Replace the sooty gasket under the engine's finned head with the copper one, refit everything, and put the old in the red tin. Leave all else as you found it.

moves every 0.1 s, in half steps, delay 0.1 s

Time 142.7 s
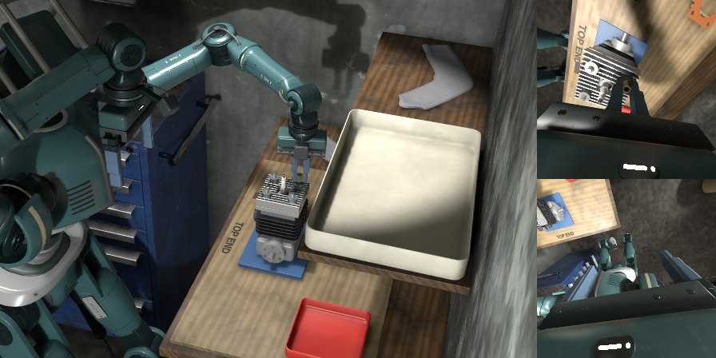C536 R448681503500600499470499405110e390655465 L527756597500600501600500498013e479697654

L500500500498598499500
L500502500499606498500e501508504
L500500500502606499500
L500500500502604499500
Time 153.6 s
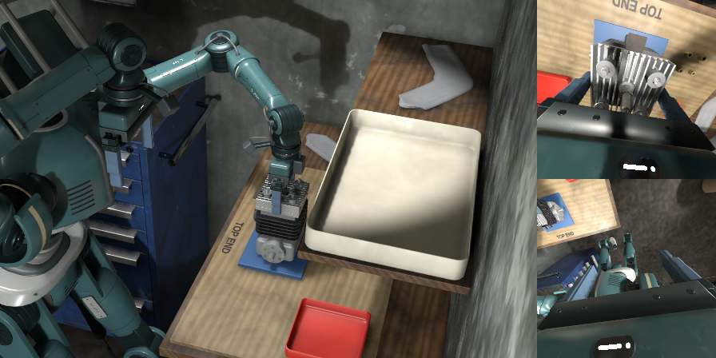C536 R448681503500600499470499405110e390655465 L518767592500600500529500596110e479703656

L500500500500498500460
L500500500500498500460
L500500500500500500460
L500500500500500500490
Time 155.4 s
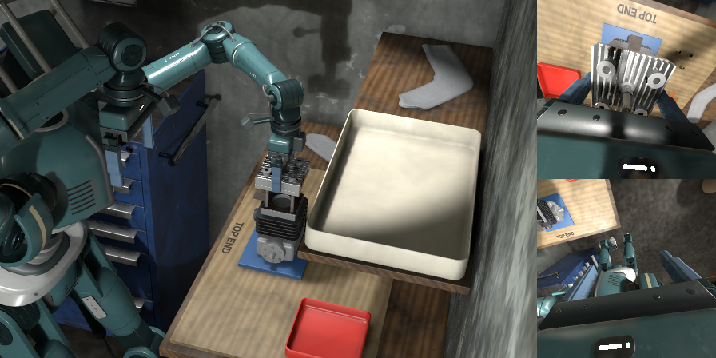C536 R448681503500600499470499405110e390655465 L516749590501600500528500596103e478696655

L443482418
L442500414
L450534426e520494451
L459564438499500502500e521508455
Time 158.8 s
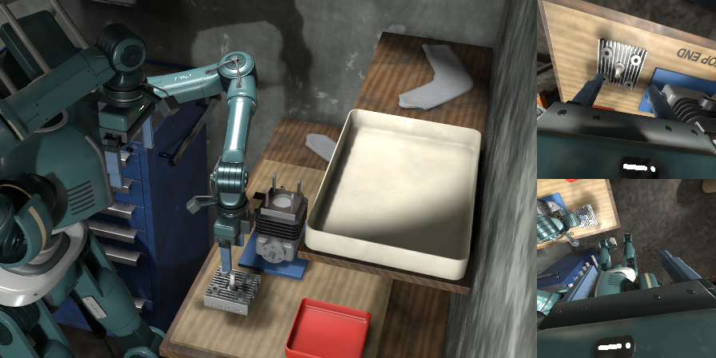C536 R448681502500600499470499405110e390655465 L489779557504600498529500596074e490703627

L506446594496500485500
L516446593498500484500
L525444588498500484500
L539442585496500485500
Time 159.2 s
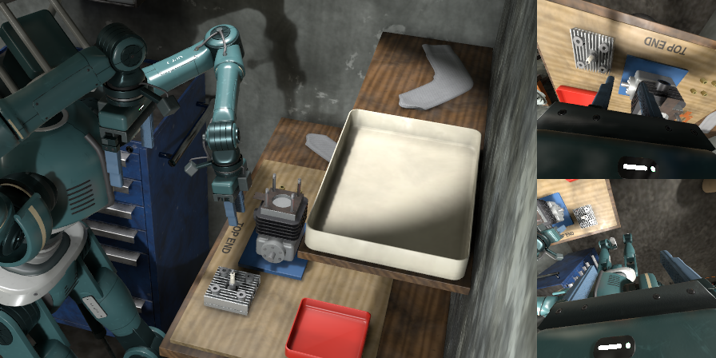C536 R448681503500600499470499405110e390655465 L491767577516599495529500596040e481696650

L546444581496500485500
L543450571498500484500e445514566
L538458558498500486500e453510550
L523476533498500492500
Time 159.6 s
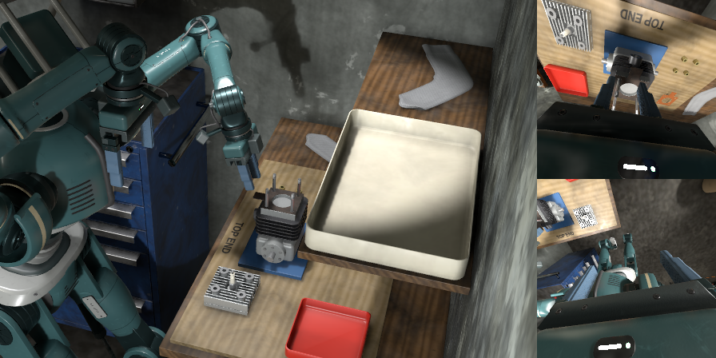C536 R448681503500600499470499405110e390655465 L500755594527596491529500596040e468699669

hold
L502500499
hold
L500504500
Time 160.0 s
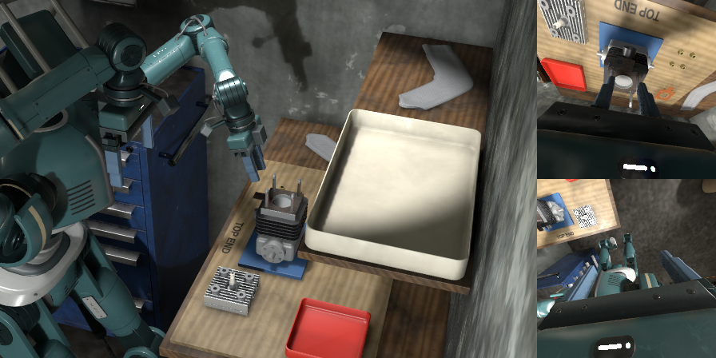C536 R448681503500600499470499405110e390655465 L503753596529595491529501596040e464700673

L500524500
L502548499
L502560499
L500558500
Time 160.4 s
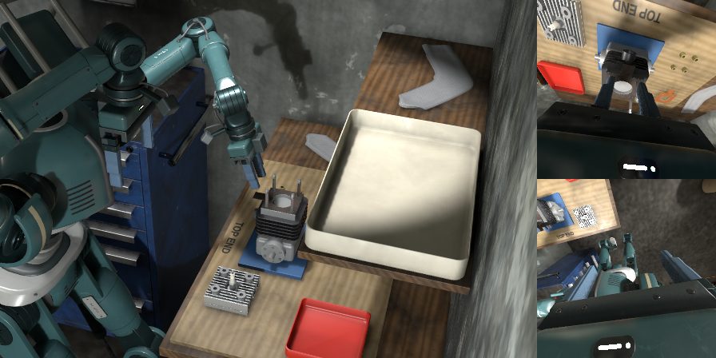C536 R448681503500600499470499405110e390655465 L503760596529595491529500596040e465702673

L500546500
L499532498
L499516498
L500506500
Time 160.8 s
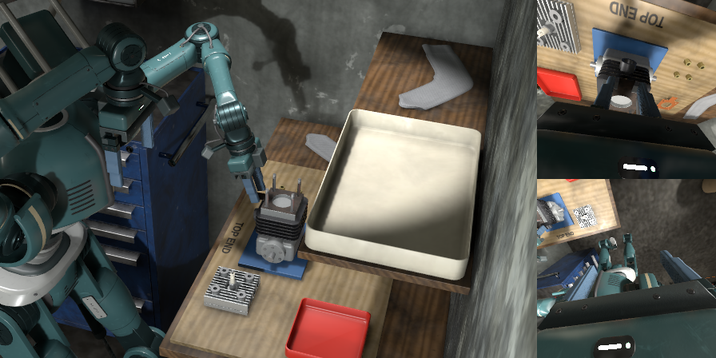C536 R448681503500600499470499405110e390655465 L503769596529595491529500596040e466705672

hold
L500500500500500500481
hold
hold
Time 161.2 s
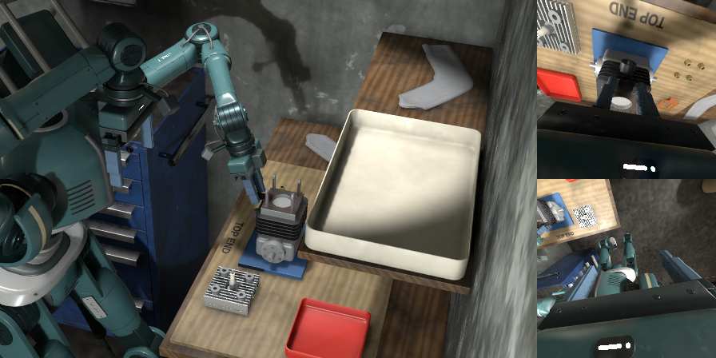C536 R448681503500600499470499405110e390655465 L503769596529595491529500596033e466706672

hold
hold
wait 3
L500482500
L500464500
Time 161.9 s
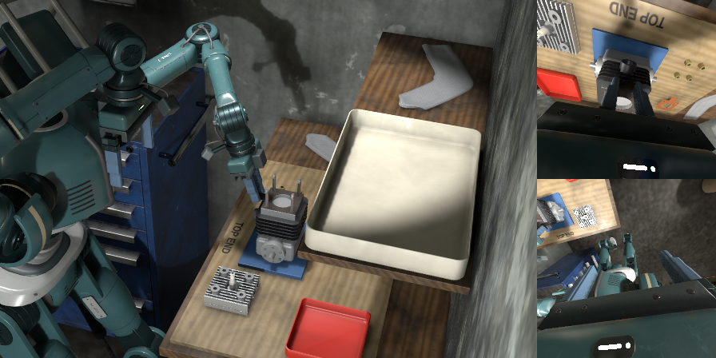C536 R448681503500600499470499405110e390655465 L503769596529595491529500596025e466706672

L500450500e492480502
L500442500e492476500
L500440500e493476498
L500444492
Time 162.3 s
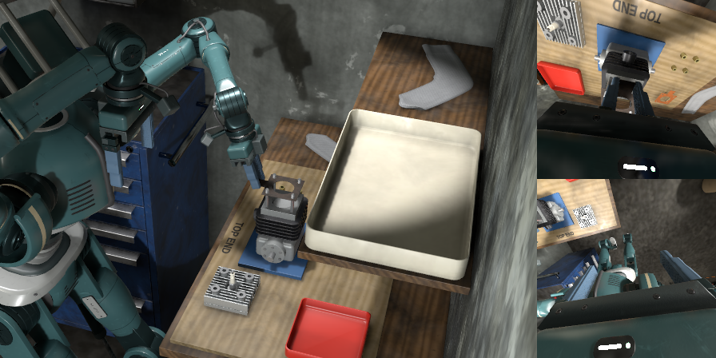C536 R448681503500600499470499405110e390655465 L503758596529595491529500596025e465702673

L499464465
L499486434
L502506413499500498500
L504520404499500496500
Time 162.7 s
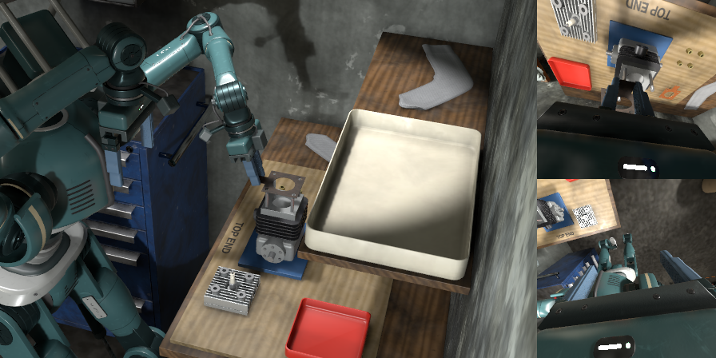C536 R448681503500600499470499405110e390655465 L503751586529595491529500596025e469696666

L507526401498500494500
L514530403e548488407
L521538408497500497500e540496409
L529546414497500497500e535506412
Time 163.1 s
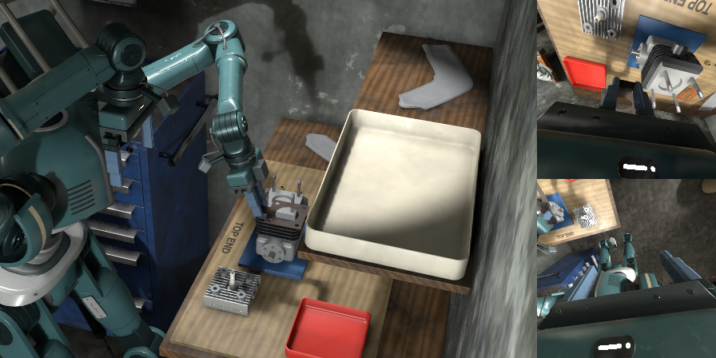C536 R448681503500600499470499405110e390655465 L505758565532594491529499596025e481692646

L537550422497500497500e532522417
L545554426497500495500e528530424
L550556429
L550556431499500496500
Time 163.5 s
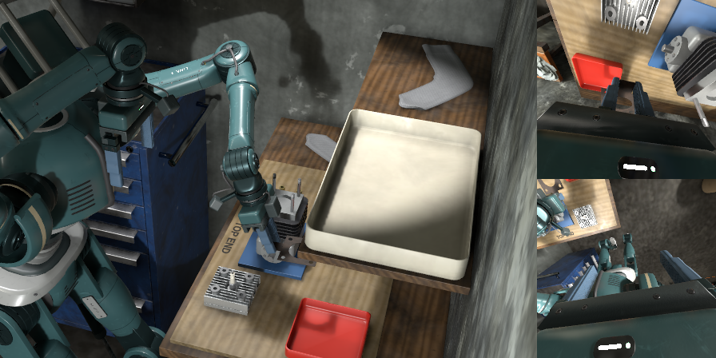C536 R448681503500600499470499405110e390655465 L513769548534593490529500596025e488696627

L551556433498500494500
L553558432
L553558432498500494500
L549556435
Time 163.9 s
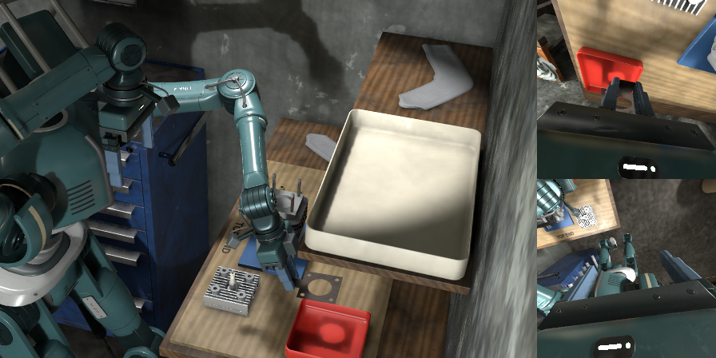C536 R448681503500600499470499405110e390655465 L524782532537592489528500596025e491705610

L543550443498502494500
L536538455497500495500
L523520477
L511504495499500498500
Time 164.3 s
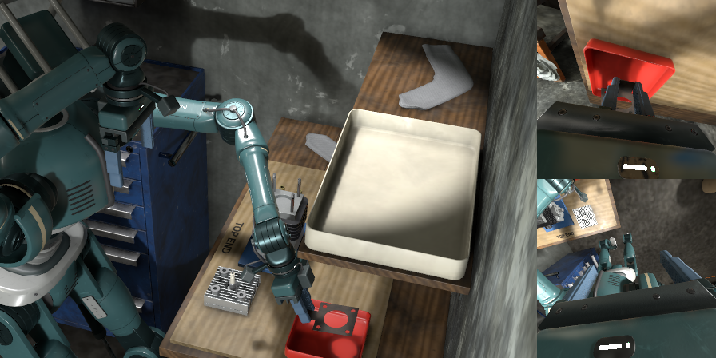C536 R448681503500600499470499405110e390655465 L532791521539591488529500596025e489716595

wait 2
L501500502
L501500502
hold
L501500502
hold
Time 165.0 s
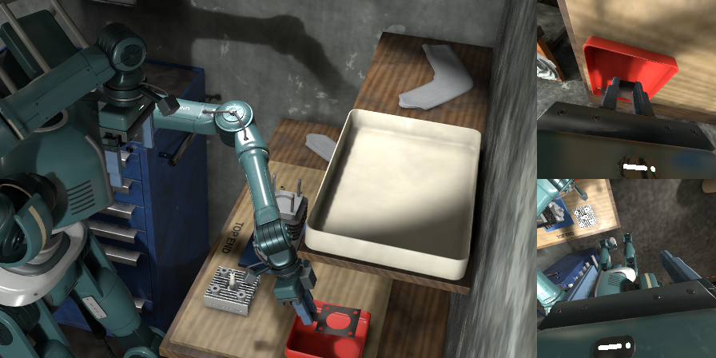C536 R448681503500600499470499405110e390655465 L532792521540591488529500596025e489716595

hold
L499524502502500508500
L497546503504500515500
L496552501505500519500
L496542499505500519500
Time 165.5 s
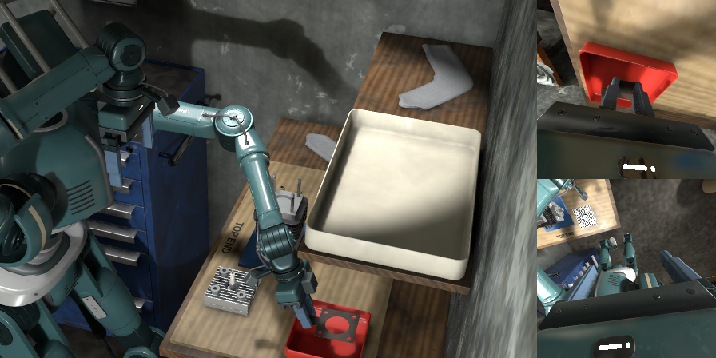C536 R448681503500600499470499405110e390655465 L532797521534593490529500596025e489720593

L496532499503500512500
L498522501
hold
L502502499
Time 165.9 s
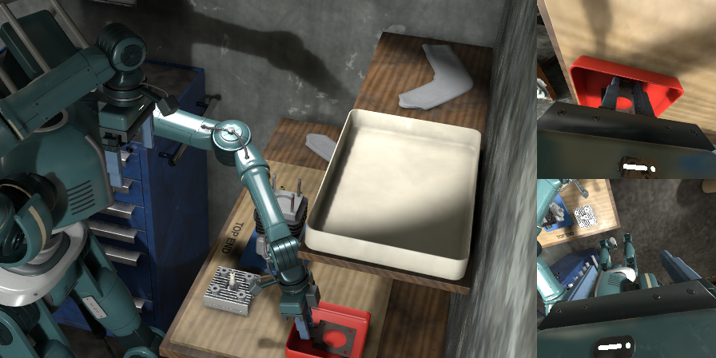C536 R448681503500600499470499405110e390655465 L531804521526596492529500596025e487726590

hold
hold
L500502500500500500515
hold
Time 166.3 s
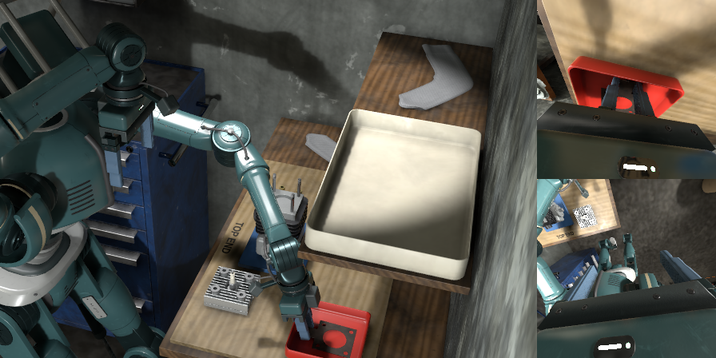C536 R448681503500600499470499405110e390655465 L531804521526596492529500596025e487726589

hold
hold
hold
hold
L499464504
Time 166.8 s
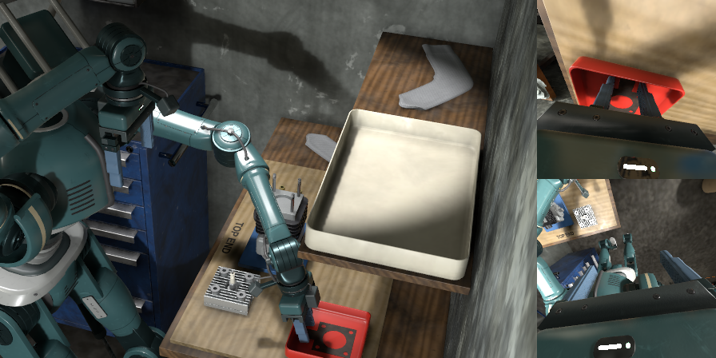C536 R448681503500600499470499405110e390655465 L531804521526596492529500596040e487726589

L494428510
L478416526
L459426548e515430566
L452432560
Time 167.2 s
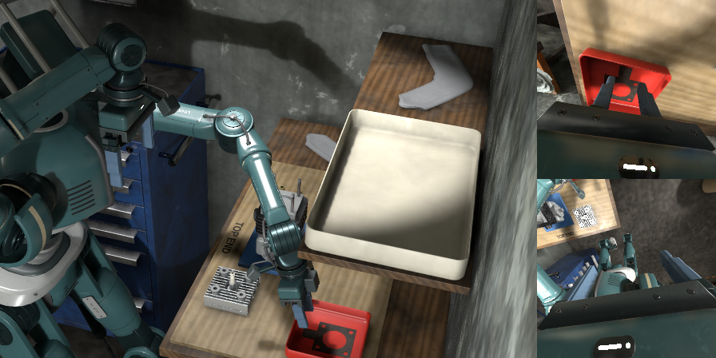C536 R448681503500600499470499405110e390655465 L529792524526596492529500596040e489718595

L448436563500500500500
L446436564
L446438564502500499500
L447438566
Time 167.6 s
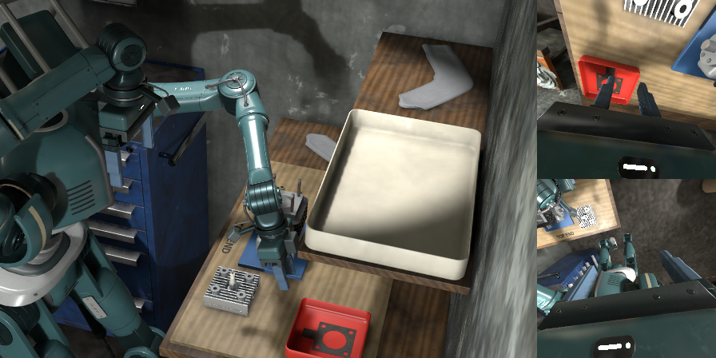C536 R448681503500600499470499405110e390655465 L518778537526596492529500596040e491704613

L449438565500500500500
L452438568
L455442572
L461448580502498499500
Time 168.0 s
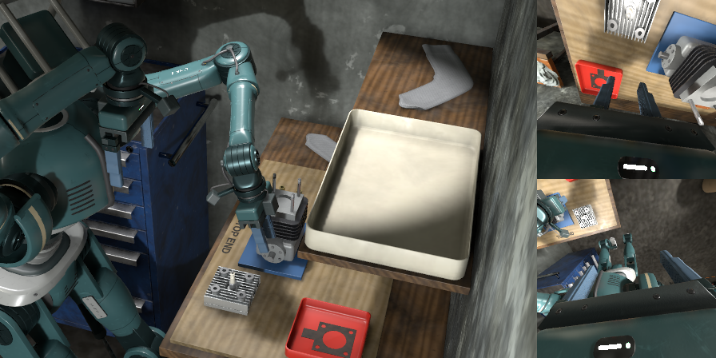C536 R448681503500600499470499405110e390655465 L507764552527596491529500596040e487696629

L471454588e461478589
L484462595
L493472599
L506482602
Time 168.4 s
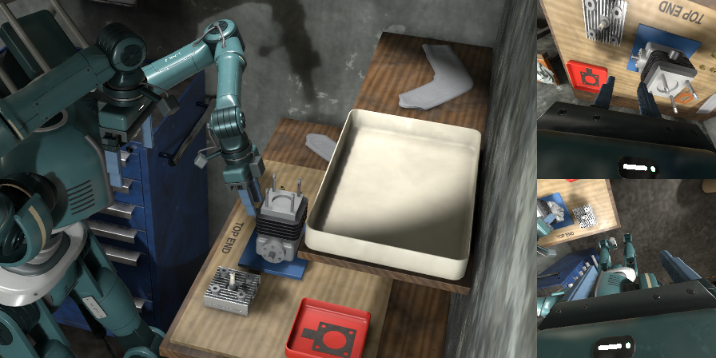C536 R448681503500600499470499405110e390655465 L501754570528596492528500596040e479692649

L517488603500500500500
L521496604
L525500603501498498500
L528502600
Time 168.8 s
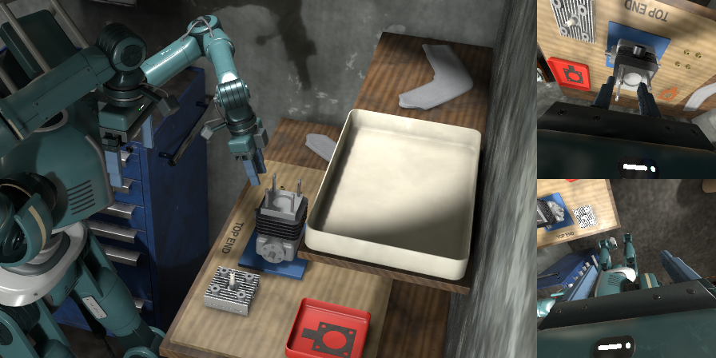C536 R448681503500600499470499405110e390655465 L503751593527596491528501596040e467699669

L532506597e441534553
L541514593
L550520588
L558530578
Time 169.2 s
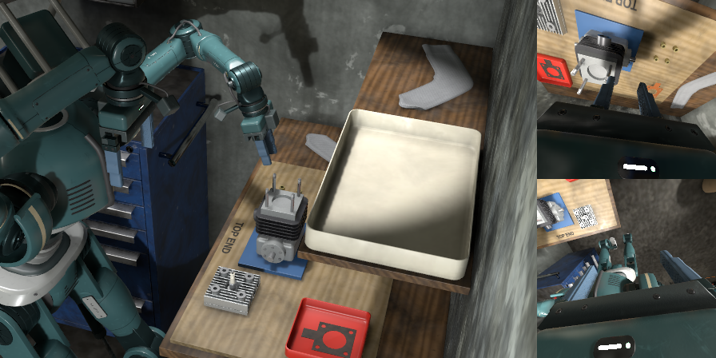C536 R448681503500600499470499405110e390655465 L511752614528596492527500596040e455708681

L565538568
L573546557499498498500
L578552544
L579556533
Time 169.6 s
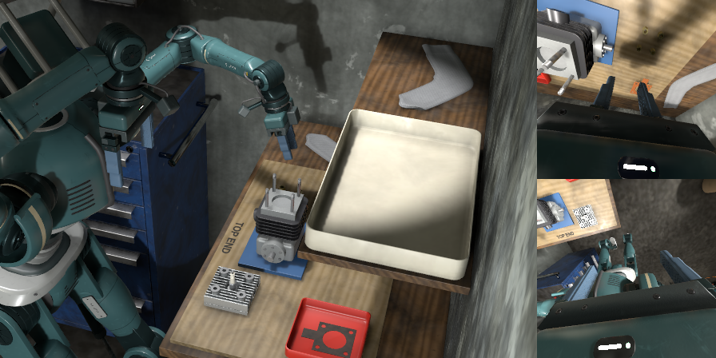C536 R448681503500600499470499405110e390655465 L525761629528596491527501596040e453712683

L582558528
L583558526
L581558524e551496460
L581560524
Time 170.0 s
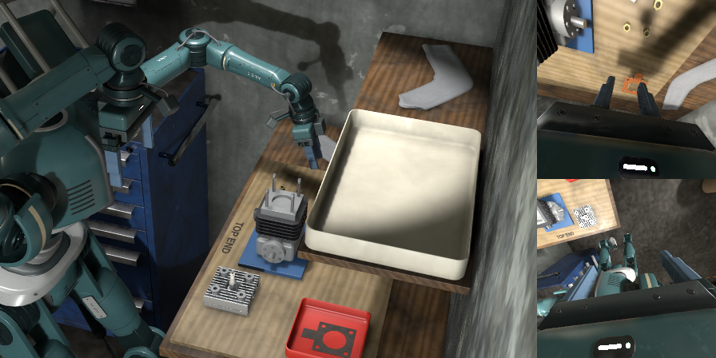C536 R448681503500600499470499405110e390655465 L542773637528596492527500596040e462712677

L581558524499500496500
L569552519499498496500
L555540514
L533522506
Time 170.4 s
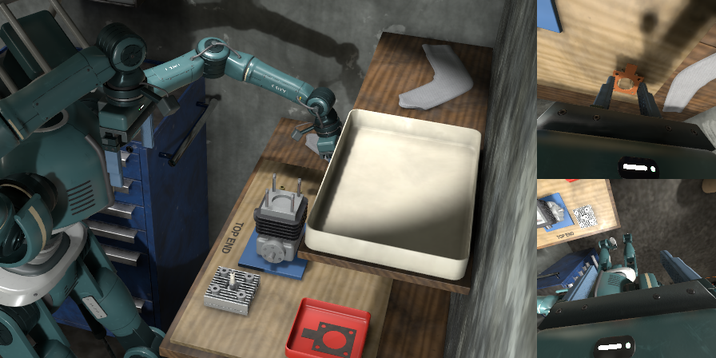C536 R448681503500600499470499405110e390655465 L559786642529595492526500597040e473714667

hold
hold
hold
hold
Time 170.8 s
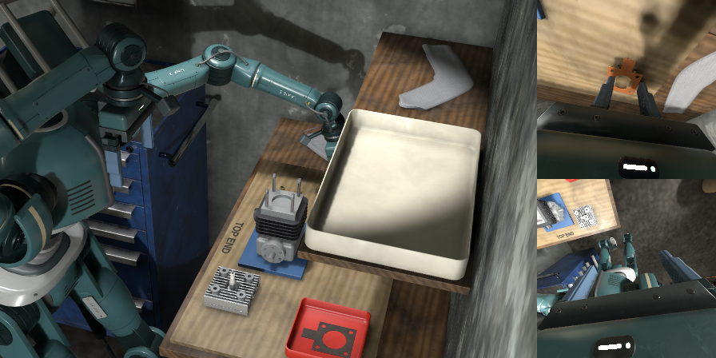C536 R448681503500600499470499405110e390655465 L563788643530595492526500597040e476716664

hold
L501500498
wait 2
L499500498
hold
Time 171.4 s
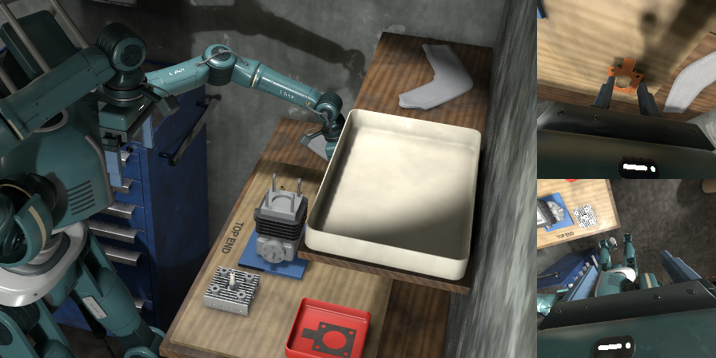C536 R448681503500600499470499405110e390655465 L563788643530595492526500597040e476716663

hold
L501524502500502500500
L502552501500504500500
L502564501500504500500
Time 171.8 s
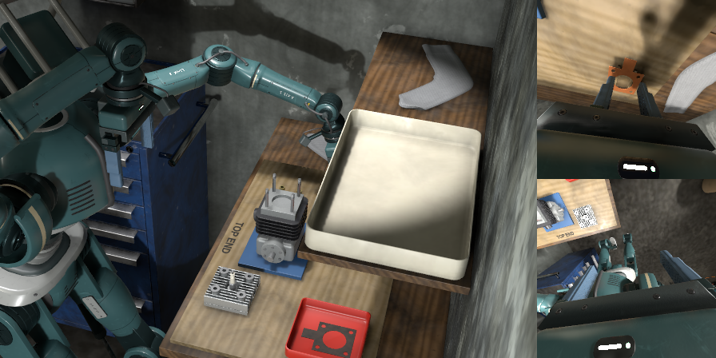C536 R448681503500600499470499405110e390655465 L563790643530595492526500596040e476717663

L500560500500504500500
L500546500
L500532500
L500516500
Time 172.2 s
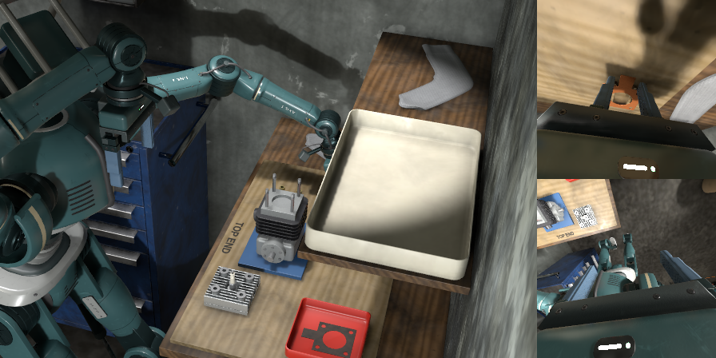C536 R448681503500600499470499405110e390655465 L563803643530595491529500596040e478723660

hold
hold
L500500500500500500481
hold
hold
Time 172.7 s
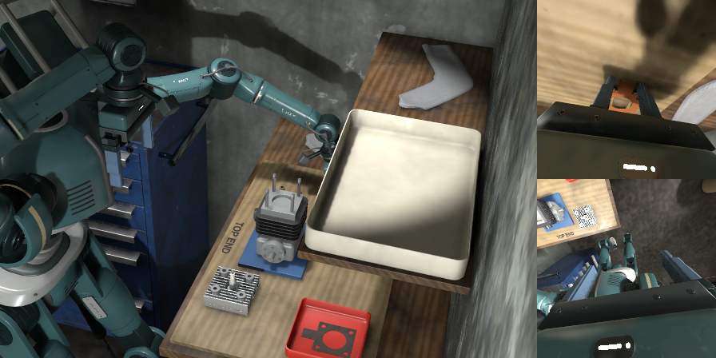C536 R448681503500600499470499405110e390655465 L563805643530595491529500596040e478724660

hold
hold
hold
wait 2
L498472501
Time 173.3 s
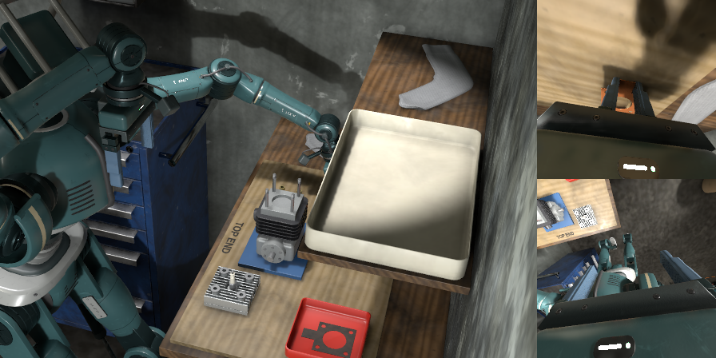C536 R448681503500600499470499405110e390655465 L563805643530595491529500596025e478724660

L495446497
L475428484
L451426470e464448543
L436428461e454456547
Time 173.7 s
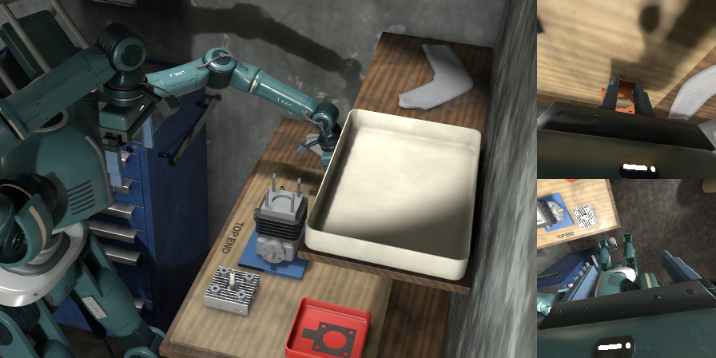C536 R448681503500600499470499405110e390655465 L559793641530595491529500596025e476719664

L431432458e457474542
L429434457e456480538
L431434456
L430434454
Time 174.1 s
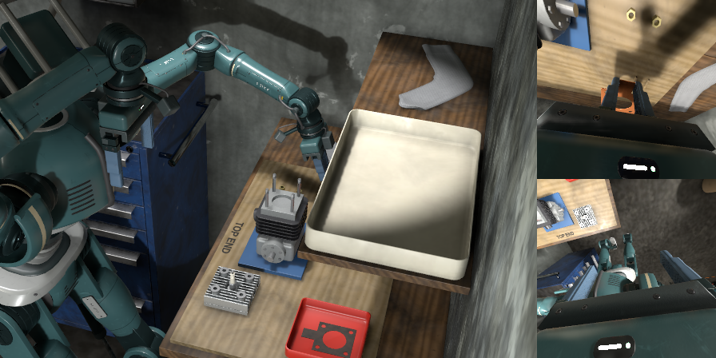C536 R448681503500600499470499405110e390655465 L544778632530595491529500596025e466712674

L430434454
L428434455
L428434455
L428434455
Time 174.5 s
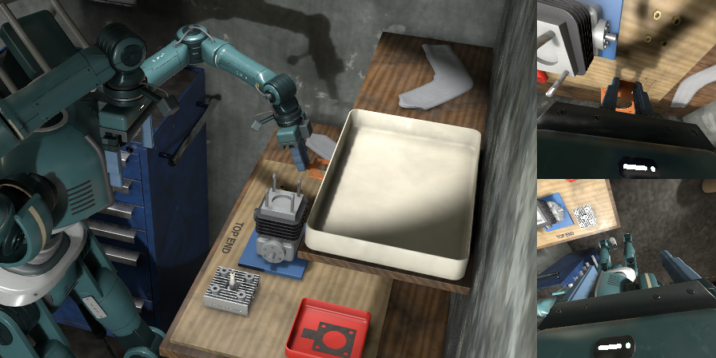C536 R448681503500600499470499405110e390655465 L529764622530595491529500596025e459710679

L430436452
L430448444
L430462431e514470484
L436478422e526462473
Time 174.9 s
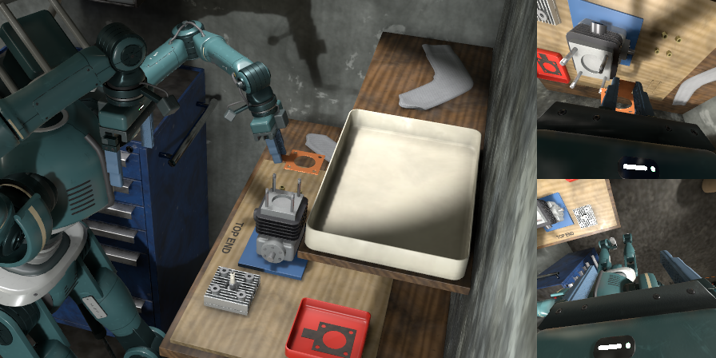C536 R448681503500600499470499405110e390655465 L514751611530595491529500596025e458707680

L444496422e533464467
L460518442
L480530470
L493524489
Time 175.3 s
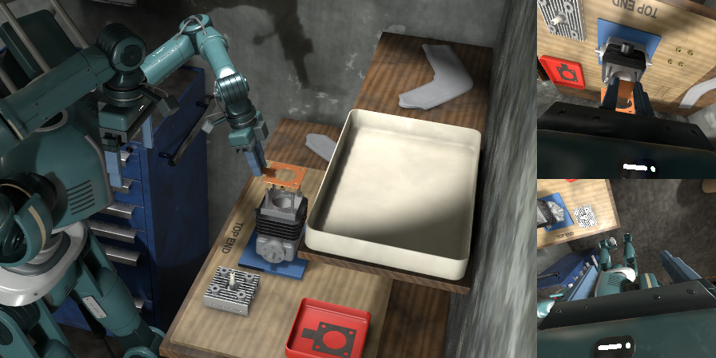C536 R448681503500600499470499405110e390655465 L503752597530595491529500596025e463700673

L499508496500502500500
hold
hold
L500504500
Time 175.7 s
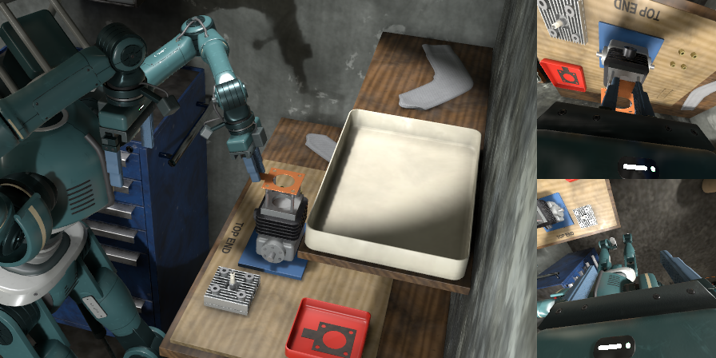C536 R448681503500600499470499405110e390655465 L503754596530595491529500596025e465701673

L502510501
L502514501
L502516499
L499524498
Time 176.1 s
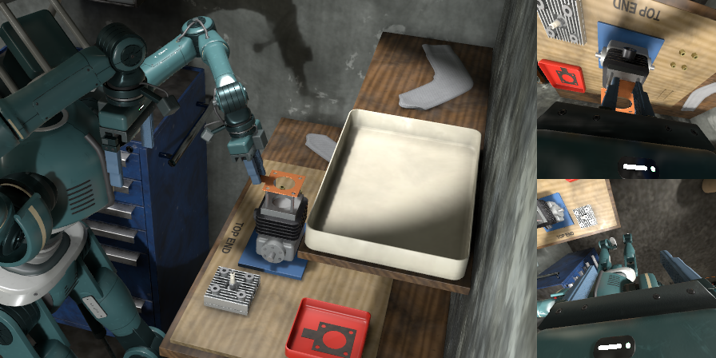C536 R448681503500600499470499405110e390655465 L503756596530595491529500596025e465701673

L500538500
L502544499
L500544500
L500536500
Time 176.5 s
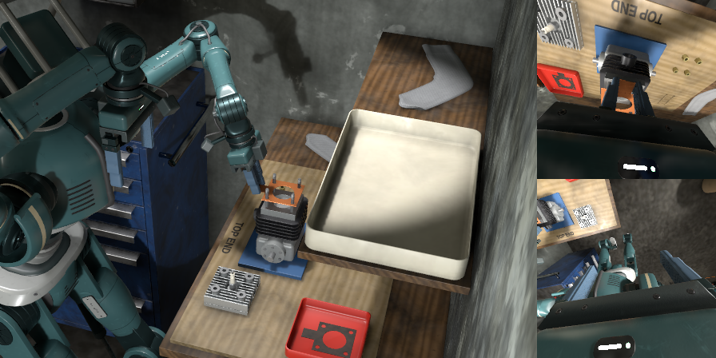C536 R448681503500600499470499405110e390655465 L503764596530595491529500596025e466704672

L500526500
L500512500
hold
L500500500
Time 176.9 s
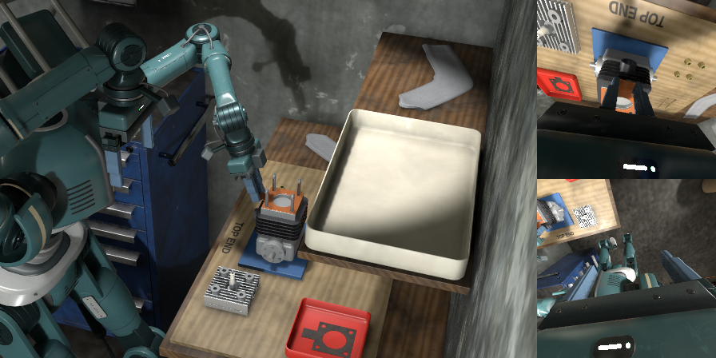C536 R448681503500600499470499405110e390655465 L503769596530595491529500596025e466706672

hold
L500500500500500500515
hold
hold
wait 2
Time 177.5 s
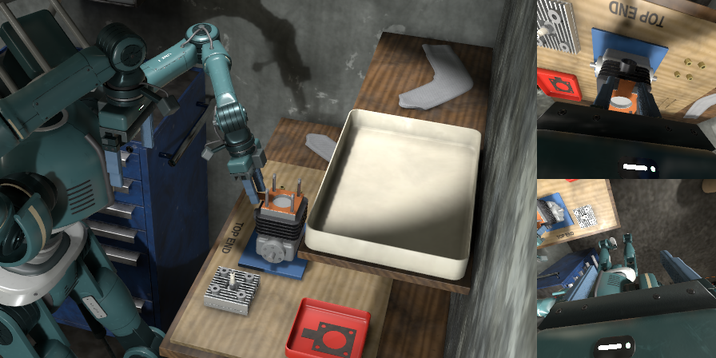C536 R448681503500600499470499405110e390655465 L503769596530595491529500596040e466706672

hold
L498466492500500500540
L495438481501500502540e505470488
L485464450502500508540e532456455
L477510419504500515540
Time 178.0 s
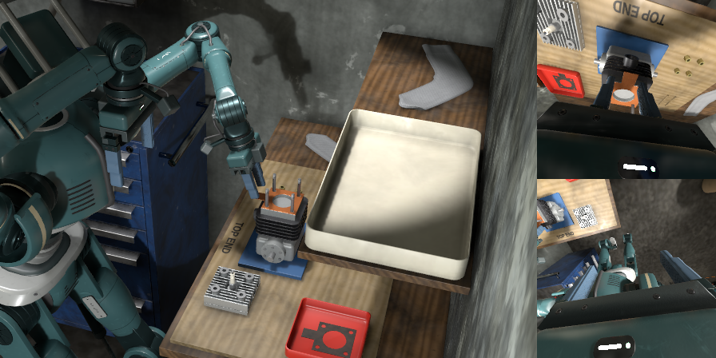C536 R448681503500600499470499405110e390655465 L502762594529595491529500596040e467703671

L473534404506500521540
L471538404506500521540
L469538407505500519540
L469540407505500519540
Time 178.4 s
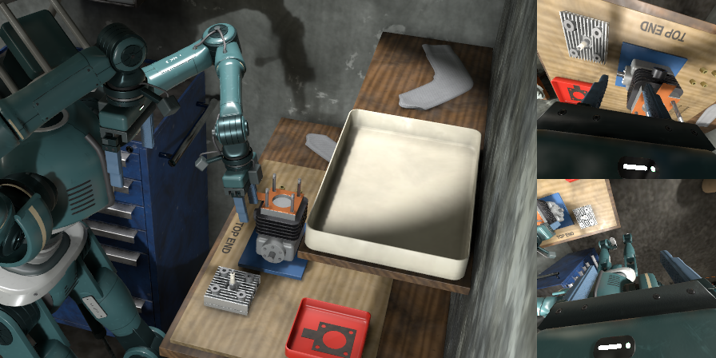C536 R448681503500600499470499405110e390655465 L497767575516599495529500596066e480697651

L470546411506500521535e539514395
L474554418505500519500
L482560439
L488562462499500502500
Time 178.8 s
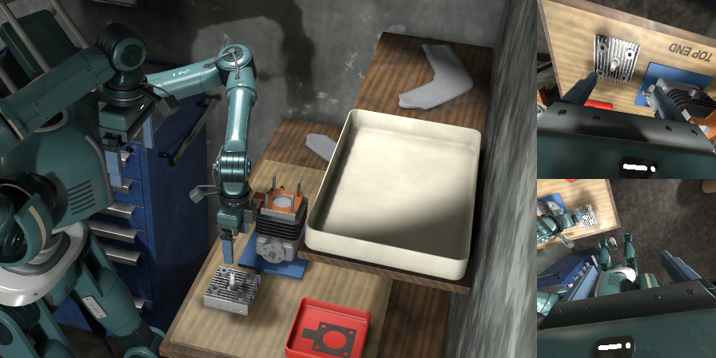C536 R448681503500600499470499405110e390655465 L490777556501600500529499596102e489701627

L495540483498500501500
hold
hold
hold
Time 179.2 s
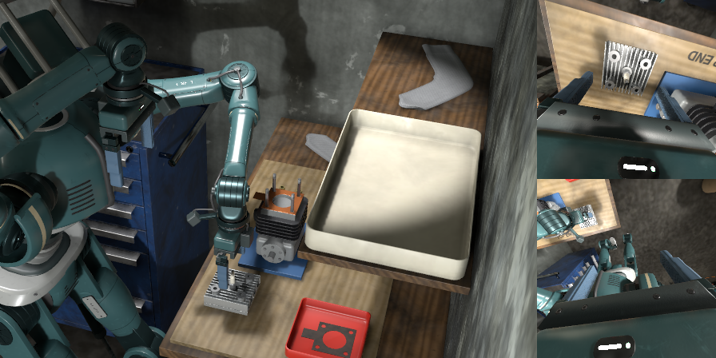C536 R448681503500600499470499405110e390655465 L489786551500600500529500596110e491706621

hold
L502528499
L502556499
L500568500
L500566500
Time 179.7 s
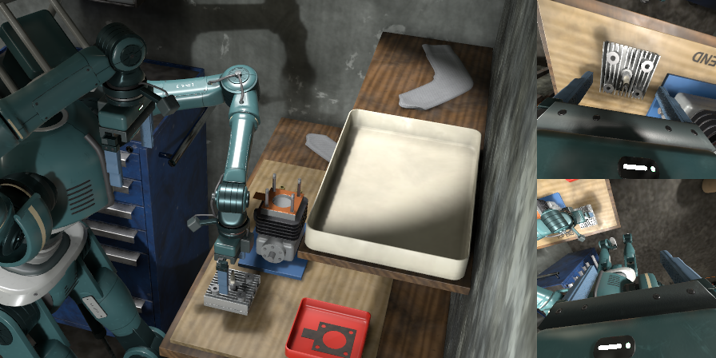C536 R448681503500600499470499405110e390655465 L489792551500600500529500596110e491709620

L500556500
L500540500
L500520500
hold
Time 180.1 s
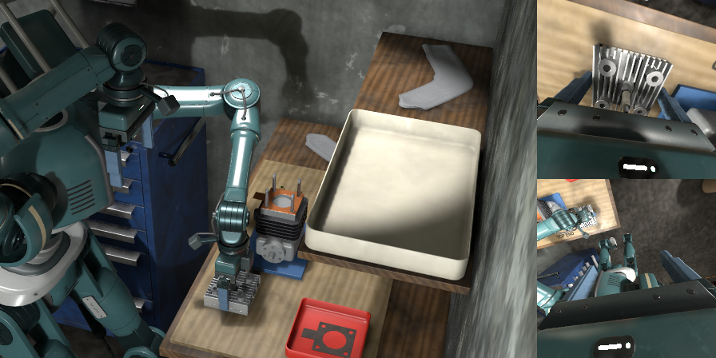C536 R448681503500600499470499405110e390655465 L489804551500600500529500596110e492716618

L500500500
L500500500500500500460
L500500500500500500460
L500500500500500500460
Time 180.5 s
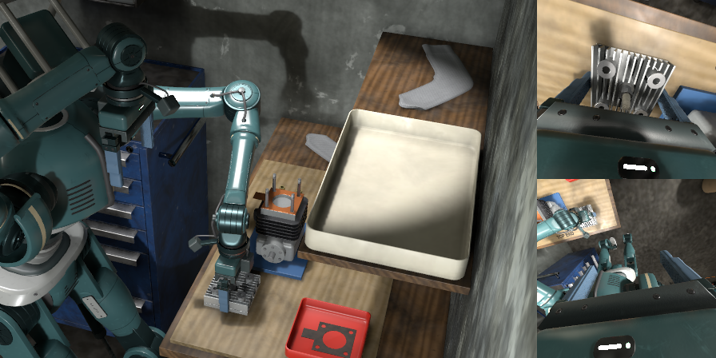C536 R448681503500600499470499405110e390655465 L489804551500600500529500596104e492716618

L500500500500500500490
L500500500500500500490
L500500500500500500490
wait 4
L500480500e499482504
L501454502e498470507
L506426507e495456520
